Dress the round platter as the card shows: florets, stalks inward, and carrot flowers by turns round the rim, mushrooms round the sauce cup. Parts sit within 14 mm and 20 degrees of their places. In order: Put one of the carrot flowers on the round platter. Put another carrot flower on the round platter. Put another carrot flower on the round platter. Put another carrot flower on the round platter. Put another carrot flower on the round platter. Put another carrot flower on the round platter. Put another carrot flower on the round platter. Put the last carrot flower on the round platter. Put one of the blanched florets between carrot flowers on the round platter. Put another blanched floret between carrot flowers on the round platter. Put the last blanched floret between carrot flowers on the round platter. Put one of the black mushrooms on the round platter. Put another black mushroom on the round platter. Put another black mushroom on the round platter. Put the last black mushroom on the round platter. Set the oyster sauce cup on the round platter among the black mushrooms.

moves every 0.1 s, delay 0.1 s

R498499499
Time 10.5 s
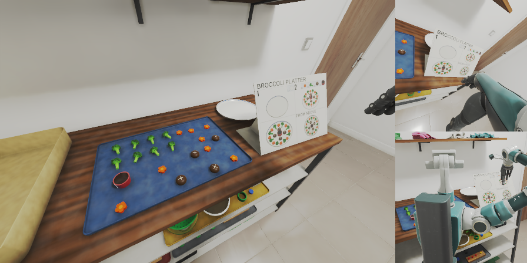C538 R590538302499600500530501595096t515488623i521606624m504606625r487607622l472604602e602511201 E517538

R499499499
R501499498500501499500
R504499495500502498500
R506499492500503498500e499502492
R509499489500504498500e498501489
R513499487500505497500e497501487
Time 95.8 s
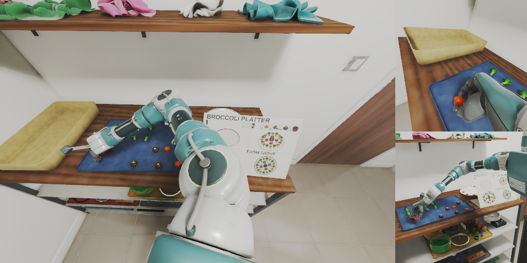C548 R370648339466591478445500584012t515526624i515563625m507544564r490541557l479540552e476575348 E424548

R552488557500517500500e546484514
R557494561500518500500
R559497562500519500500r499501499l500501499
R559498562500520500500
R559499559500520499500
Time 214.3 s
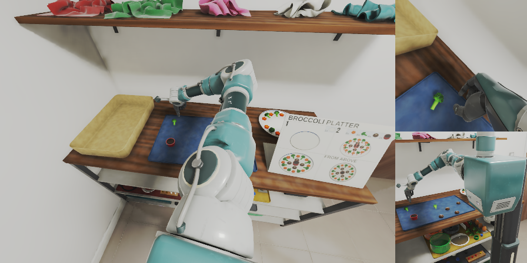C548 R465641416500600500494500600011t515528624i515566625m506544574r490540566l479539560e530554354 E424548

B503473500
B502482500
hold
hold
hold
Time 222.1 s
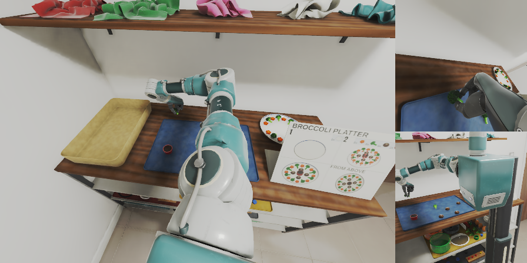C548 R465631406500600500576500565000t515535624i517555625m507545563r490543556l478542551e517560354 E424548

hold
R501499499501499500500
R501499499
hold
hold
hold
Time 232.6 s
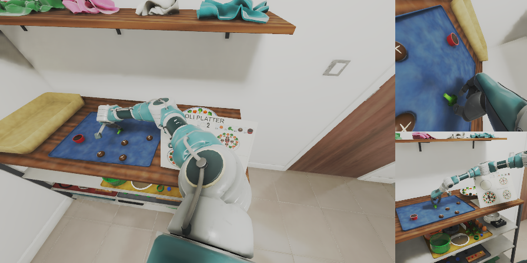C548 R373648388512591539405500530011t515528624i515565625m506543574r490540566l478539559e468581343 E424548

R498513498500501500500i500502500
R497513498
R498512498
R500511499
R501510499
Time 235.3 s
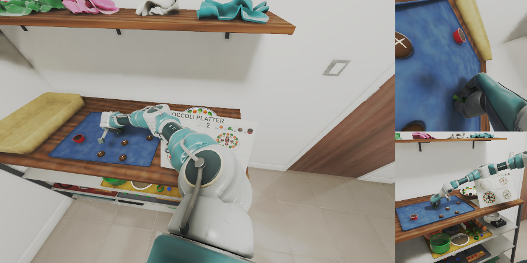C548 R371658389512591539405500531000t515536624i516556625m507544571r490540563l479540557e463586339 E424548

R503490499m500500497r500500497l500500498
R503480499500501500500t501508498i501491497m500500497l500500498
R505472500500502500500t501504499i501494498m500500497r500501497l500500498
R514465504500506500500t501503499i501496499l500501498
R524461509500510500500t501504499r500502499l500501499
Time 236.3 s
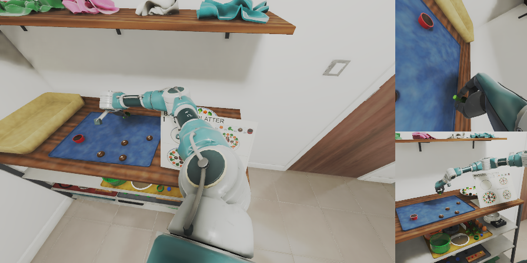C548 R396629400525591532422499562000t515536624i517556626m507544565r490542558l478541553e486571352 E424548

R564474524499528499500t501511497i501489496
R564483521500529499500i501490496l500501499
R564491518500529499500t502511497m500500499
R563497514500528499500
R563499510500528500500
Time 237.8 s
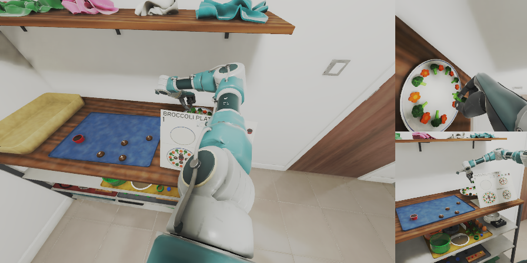C548 R492630405533591476558500581000t515536624i516556625m507545563r490543556l478542551e527554352 E424548

R544533483500521500500
R533533487500516500500
R521532492500510500500
R511530495500505500500
R504526498
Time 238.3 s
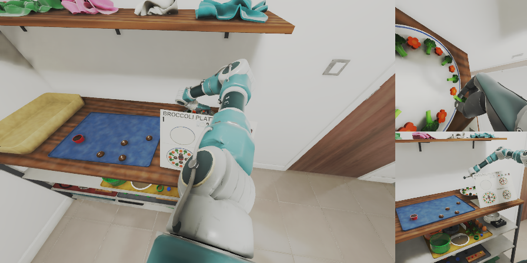C548 R509648399524591468579500561000t515536624i516556625m507545563r490543556l478542551e527555352 E424548

R501522499t501509497i501492497
R500515499t501507498i501493498
R500509498t501504499i501496499m500500501l501499500
R500504498m500499502r500500501l501499501
Rm500499503r500499502l501499502
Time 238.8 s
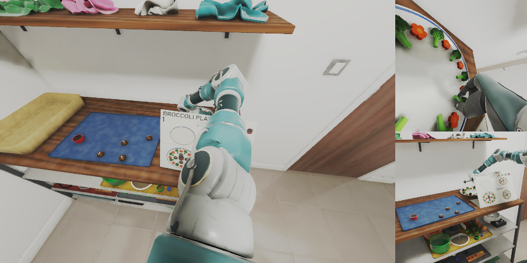C548 R510657399524591467580500560000t515536624i516557626m507545563r490543556l478542551e524558352 E424548

Rt501506498i501494498
Rt501507498i501493498m500500501
Rt501506498i501495498m500500499
Rt500502500i500498500m500500499
R500500499t500499500i500501500
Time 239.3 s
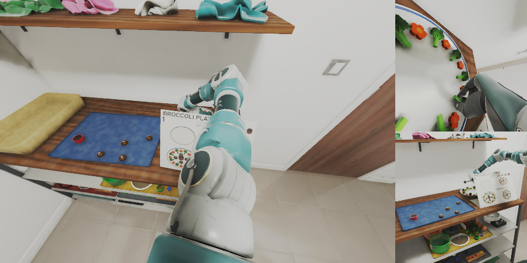C548 R510657399525591468580500560000t516535624i516556625m507544565r490542558l479541553e524559353 E424548

Rt500498500i500502500
R500499498t500498500i500503500
R500498498t501498500i500504500
R500497498t500495500i499508500m500500502r500500501
R500492499i499507500r500498503l500499502
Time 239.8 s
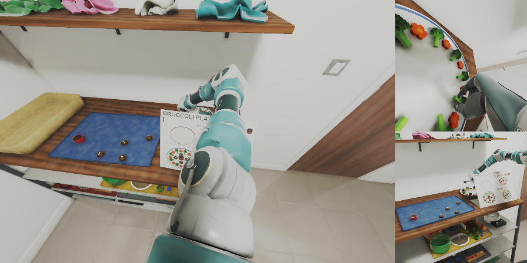C548 R510657399524591468580500560004t516532624i516560625m507544565r490542558l479541553e524558352 E424548

R500485499m500498504r500497504l500500503
R500476499m500498504l500499505
R498469500m500498504r500500502
R493464505m500500502r500500502l501499503
R485463511501499501500m500500502l500500501
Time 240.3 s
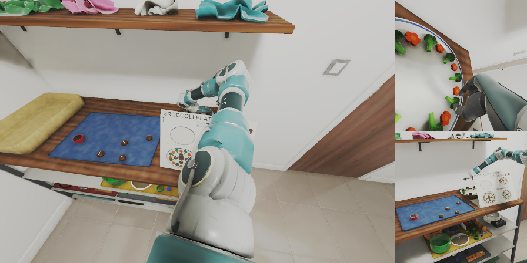C548 R509646399525591468580500561010t515528624i515566625m507542570r490539563l478540558e529554351 E424548

R476466518502498502500r500500502l500500501
R469472524503497502500i500499500m500500502
R462482528503496502500m499501502
R458491529504496503500r500501501
R456496527504496503500
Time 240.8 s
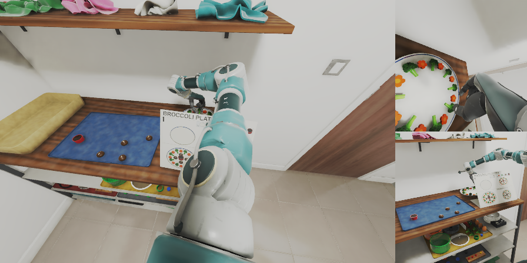C548 R496632410523593472577500564010t515528624i515566625m507542573r490539565l478540559e523557353 E424548

R456498523505496503500m500501501e457519504
R455499518505496503500
R455498514505495503500
R455500507504495503500
R454500501504496504500
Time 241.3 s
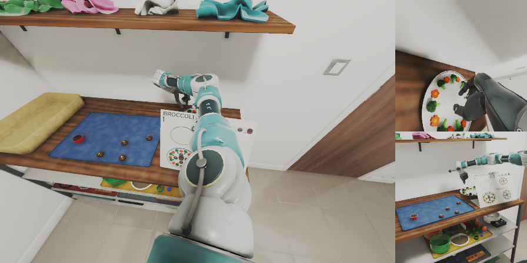C548 R473631422519596480572500569011t515528624i515565625m506543574r490540566l478540559e503566354 E424548

R453499494505496504500
R452499488505496504500
R451499481504496504500
R451499475503496504500
R450499469503496504500e477502494
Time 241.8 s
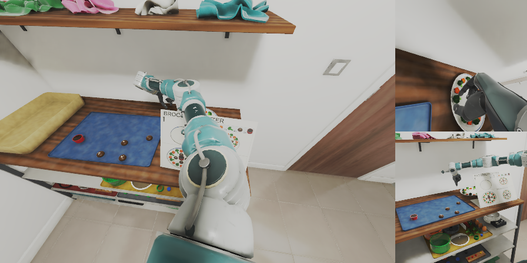C548 R448631420514598487567500574011t515528624i515565625m506543574r490540566l478540559e488570352 E424548

R449499463504496504500e478501494
R448499457504496504500
R447499452503496504500
R446500447502496504500
R446502444502496504500
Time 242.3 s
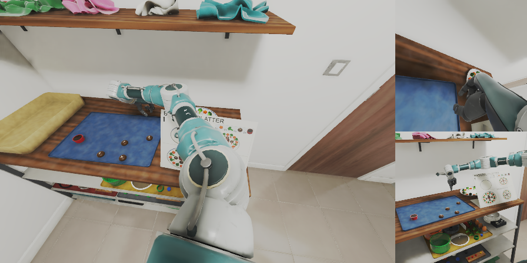C548 R417631398507600495561500579011t515528624i515565625m506543574r490540566l478540559e474572348 E424548

R449506443503496504500
R453510445503497504500e466508481
R461516453502497503500
R470519465501498502500
R482522478
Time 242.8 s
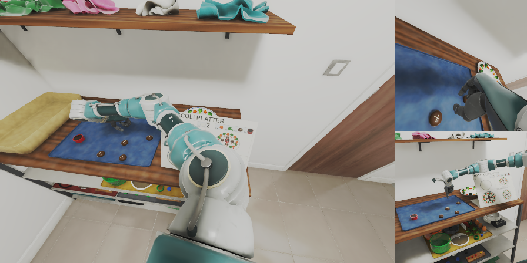C548 R394636373501600499557500582011t515528624i515565625m506543574r490540566l478540559e462576341 E424548

R491521488500499501500
R498520495
R500517497
R501512499
R501508498
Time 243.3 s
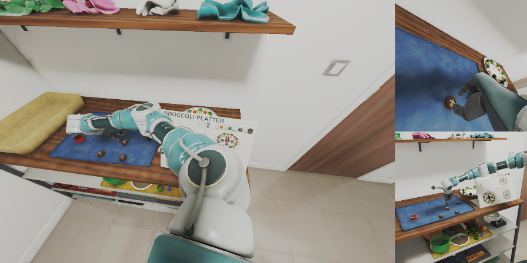C548 R389648367501600499556500583011t515528624i515565625m506543574r490540566l478540559e456582335 E424548

hold
R501500498
R501499499
hold
Rt500497500i500503500
Rt500491500i500508500
Rt500486500i500514500
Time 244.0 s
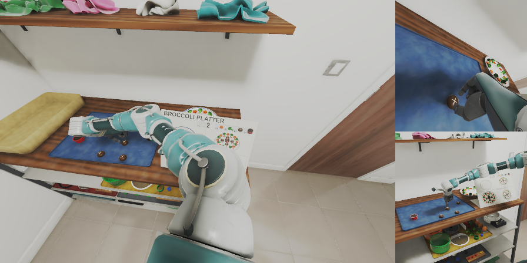C548 R389650367500600499556500583011t515528624i515566625m506543574r490540566l478540559e455582334 E424548

Rt500487500i500513500
Rt500492500
hold
hold
hold
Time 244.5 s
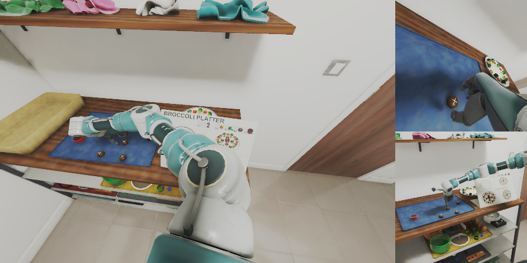C548 R389649367500600499555500583034t515513624i515581625m506543574r490540566l478540559e455582334 E424548

R501500499
R501505499
R501512499501499501500
R502515499
R502515500
R501512500
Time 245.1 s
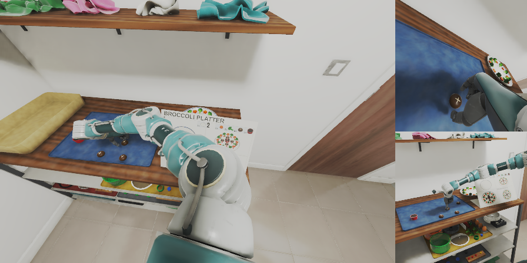C548 R389656368500600500555500584034t515513624i516581625m506543574r490540566l478540559e455585333 E424548

R501510499
hold
R501501498
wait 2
Rt500506500i500495500
Rt500512500i500489500
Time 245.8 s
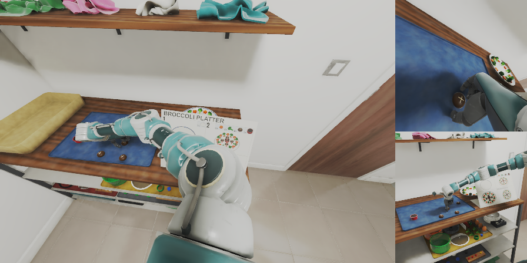C548 R388658368499600500555500584034t515513624i515581625m506543574r490540566l478540559e454586332 E424548

Rt500513500i500488500
Rt500511500i500489500
Rt500503499i500496499
Rt501507498i501493498m500500497r500500498l501500498
Rt501511497i501490497r500500497
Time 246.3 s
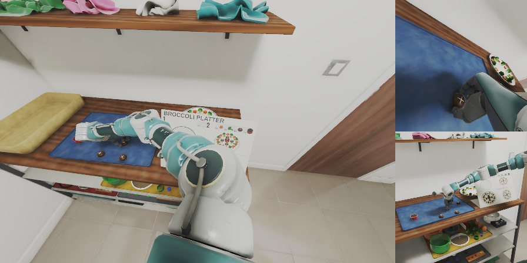C548 R388658368499600500555500584021t515521625i515571626m506543574r490540566l478540559e454586332 E424548

Ri501491498m500500497l501500497
Rt501512498i501491498m500500497r500500497
Ri501490498m500500497r500500497l500500498
R502498499m500500497r500500497l500500498
R502493499m500500497r500500497l500500498
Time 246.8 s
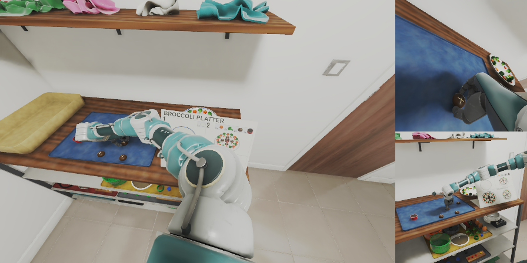C548 R388658368499600500555500584019t515522624i516569625m506543569r490540561l479540556e454586332 E424548

R503485500t501509498i501492498m500500497r500500497l500501498
R503476500500499500500t500505499i500495499m500500497l500501498e504487509
R508468505t500504500i500496500m500501498r499501499
R516462514500499500500m500501500r499502500
R527460526500498499500l500500501
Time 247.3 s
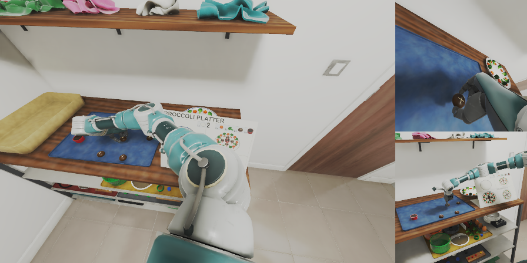C548 R391647370500600500554500584020t515522624i515570625m506544565r490540558l479541553e458582336 E424548

R537459537499496499500t500505499m500500502r500501501
R546459545499495500500
R552460550500494500500
R555465551500494500500i501495499e553478520
R555471549500494500500t500506499i501494498e549480515
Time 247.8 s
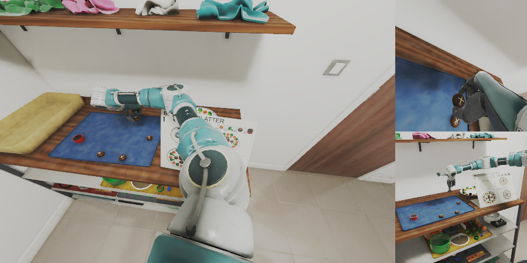C548 R415625395500600500546500589020t515522624i515570626m506544567r490542559l478541554e485569352 E424548

R555479546500494500500t500505499i500495498e548483510
R554488542500494500500i500495499
R553494537500494500500
R553498532500494500500
R553500527500494500500
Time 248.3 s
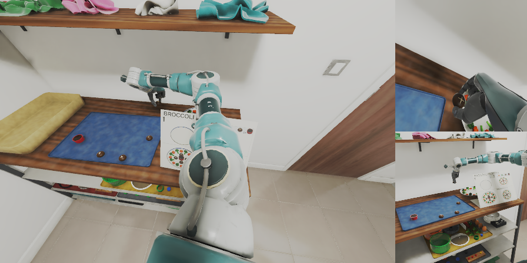C548 R440619415500600500536500593020t515522624i515571625m506544567r490542559l478541554e505563355 E424548

R552501523501494500500
R551506519501494500500
R550512514500494500500
R550519510500494500500
R549523507500494500500t500506499i501494499
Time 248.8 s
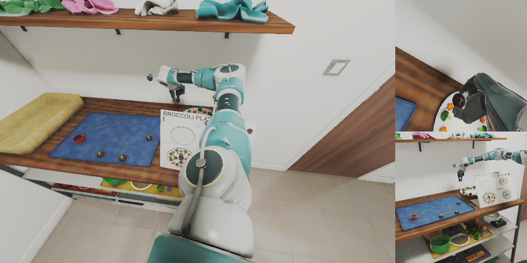C548 R466623426500600500526500597020t515522624i515571625m506544567r490542559l478541554e524556352 E424548

R548528503500494500500t500504499i501495499
R545531501500495500500t500506499i501494499
R539532499500495500500t500507499i501492499m500500499r500501499l501500499
R532533499500496500500t501508499m500500498r500501498
R522533499501497500500t501509498i501490498m500500497l500501498
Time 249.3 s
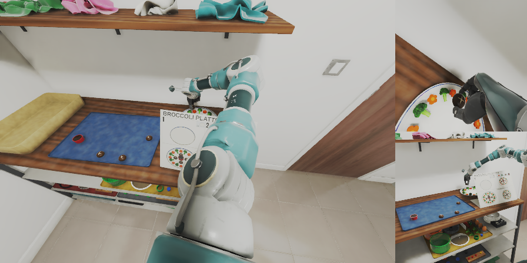C548 R488639428500600500516500599020t514522624i515570626m506544566r490542559l479541553e534550349 E424548

R512531499t501511498i501490497m500501498r500501498
R505528498t501509499i501491498m500501498
R501524498t501505499i501495499
R500518499500500500500t500504499i500496499m500500501r500499501l501499501
R500512499m500499503
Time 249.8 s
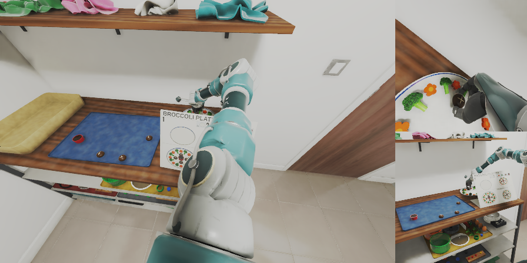C548 R493655428500600500514500599020t515522624i515570625m506545563r490543557l478542552e530554351 E424548

R500507498r500499502
Rl500500501
Rt501506499m500500501
Rt501507499i501494499
Rt501508499i502492499m500500499r500500499l500500499
Rt501504500i501496500m500500499
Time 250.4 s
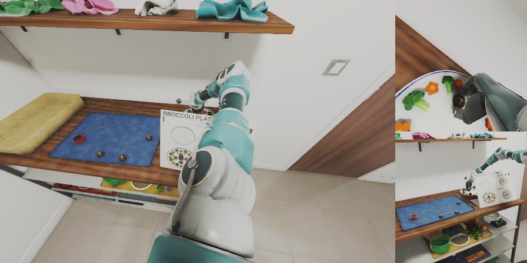C548 R493657428500600500514500599020t515522624i515570625m506544566r490542559l478541553e529555351 E424548

R500500498t500499500i499500500m500500499r500500501l501500500
R500499498i499501500m500500501r500500501l500500501
Rt500498500i500502500
R500496498t500498500i500503500
R500491498t500497500i500503500
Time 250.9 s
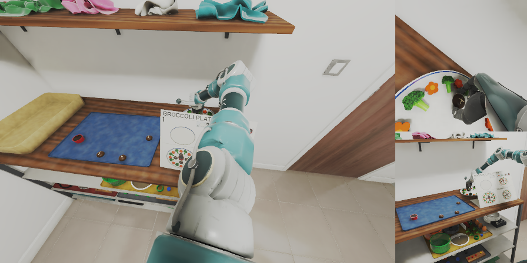C548 R493657428500600500514500599022t515520624i515572625m506544566r490542559l478541553e529555351 E424548

R500484498t500495500i500506500m500500503r500500502l500500502
R499476498m500499505
R494468497500499500500m500500506l500500503e514494495
R487463496500497500500r500500502
R478460494500495500500i500501500m500500503
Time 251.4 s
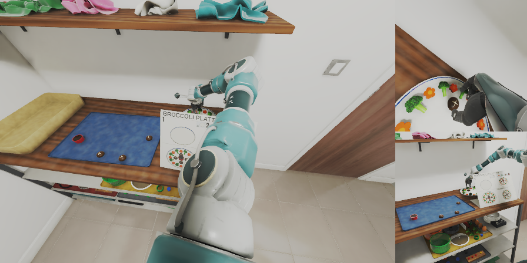C548 R490643428500600500512500599030t515515624i515578625m506544572r490542561l478541556e535551349 E424548

R469459493500494500500r500500502l500500501
R459460492499493500500r500500502l500500501
R453463490499491500500
R449469488500490500500r500499503l501498502
R449475486500490500500
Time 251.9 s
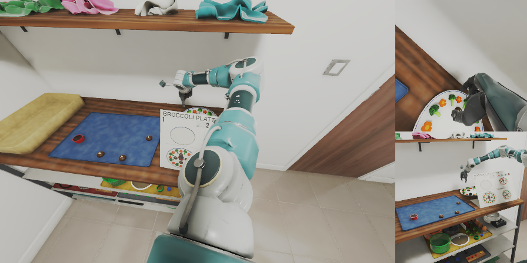C548 R472625424500600500499500600031t515515624i515579625m506543574r490542564l478541558e536550349 E424548

R449483484500491500500
R449491482500491501500
R449497479500490501500
R449499476500490500500
R448499472500491500500
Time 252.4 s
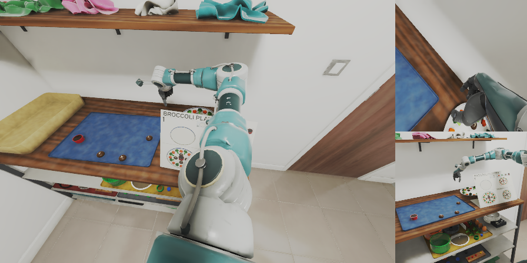C548 R445619416500600500482500598031t515515624i515579625m506543574r490541566l479539559e525556352 E424548

R448499469500491500500
R447499466500490500500
R447499463500490500500
R447499459500491500500
R447499456501491501500e464510499
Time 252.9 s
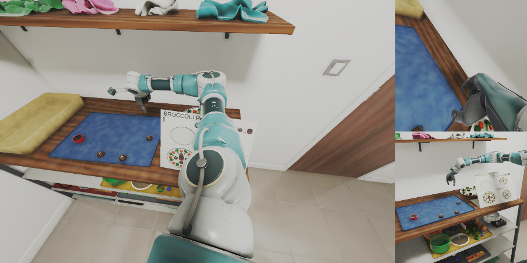C548 R415619396501600500464501593031t515515624i515579625m506543574r490541566l479539559e506564355 E424548

R446499453501490501500e461509497
R446499451500490500500e457508495
R445502448500490500500
R445506446500490500500
R446513446500491500500
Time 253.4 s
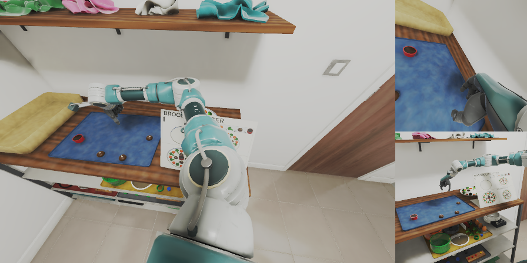C548 R389619374500600500449500586031t515515624i515579625m506543574r490541566l479539559e488567353 E424548

R449520447500491500500
R456527453500492501500e459514480
R465531462501494501500
R476532474501496501500
R487533484
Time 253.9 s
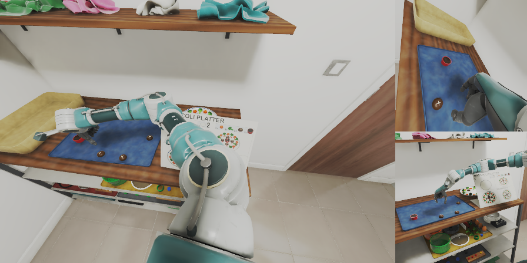C548 R365634350500600500438500578031t515515624i515579625m506543574r490541566l479539559e464577342 E424548

R495531493500499500500
R499528497
R501523498
R501515499
R501508499
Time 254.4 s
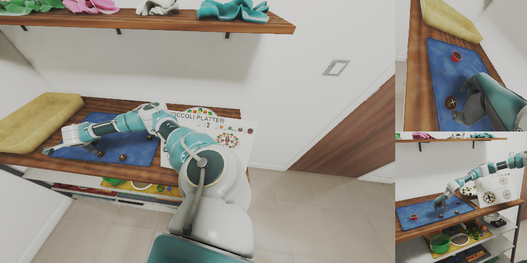C548 R363648348501600500437501578031t515515624i515579625m506543574r490541566l479539559e461583338 E424548

hold
R501500498
hold
hold
hold
R501505499t500498500i500502500
